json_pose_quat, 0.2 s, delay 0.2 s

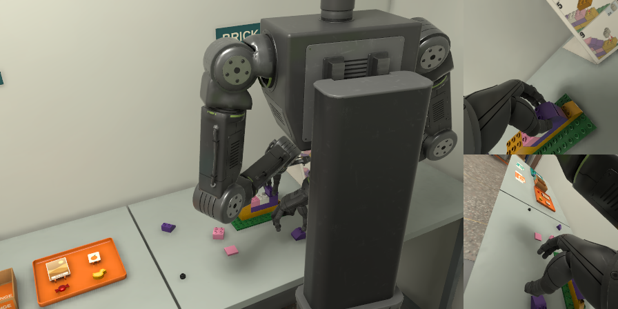R 141 42 91, 0 0 -100, 37 93 0, 54, tips 12 6 105, 20 73 106, 5 73 105, -9 34 55, -18 33 50. L 353 29 83, 0 1 -100, -99 -17 0, 26, tips 12 -19 104, 19 -57 105, 4 -57 105, -8 -36 47, -18 -35 43. Base. Camera -761 405 817, 86 -20 -46, -24 -97 -3
{"right": {"position": [0.141, 0.042, 0.091], "rotation": [0.002, 0.189, 0.982, 0.002], "gripper": 0.054, "thumb": [0.012, 0.006, 0.105], "index": [0.020, 0.073, 0.106], "middle": [0.005, 0.073, 0.105], "ring": [-0.009, 0.034, 0.055], "little": [-0.018, 0.033, 0.050]}, "left": {"position": [0.353, 0.029, 0.083], "rotation": [0.006, -0.765, 0.644, 0.005], "gripper": 0.026, "thumb": [0.012, -0.019, 0.104], "index": [0.019, -0.057, 0.105], "middle": [0.004, -0.057, 0.105], "ring": [-0.008, -0.036, 0.047], "little": [-0.018, -0.035, 0.043]}, "base": [0.000, 0.000, 0.000]}

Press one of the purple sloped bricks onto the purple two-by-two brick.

{"right": {"position": [0.142, 0.042, 0.091], "gripper": 0.055}, "left": {"position": [0.356, 0.031, 0.081], "gripper": 0.011, "thumb": [0.014, -0.050, 0.092], "index": [0.018, -0.042, 0.100], "middle": [0.004, -0.042, 0.099], "ring": [-0.008, -0.035, 0.048]}}
